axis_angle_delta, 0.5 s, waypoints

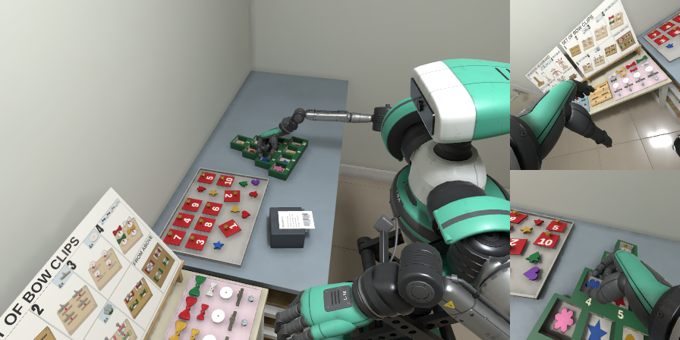R 501 -491 44, 16 40 -90, 93 -36 0, 13, tips 15 27 125, 15 67 125, 7 44 74, -10 40 66, -21 40 59. L 365 379 360, -1 0 -100, -100 1 1, 96, tips 15 12 123, 21 -106 124, 4 -106 125, -13 -107 122, -28 -104 102. Base. Camera 446 653 928, 6 -76 -64, -100 -8 0

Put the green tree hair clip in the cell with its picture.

right position: 0.0 0.0 0.6; rotation: -1.00 0.08 0.06 0.5; gripper: 1.4; thumb: 0.0 -0.1 0.0; index: 0.0 0.1 0.0; middle: 0.0 0.0 0.0; ring: 0.0 0.0 -0.1; little: 0.0 -0.1 0.0
left position: 0.0 0.0 0.0; rotation: 0.12 -0.62 0.77 0.7
base: 0.0 0.0 0.1
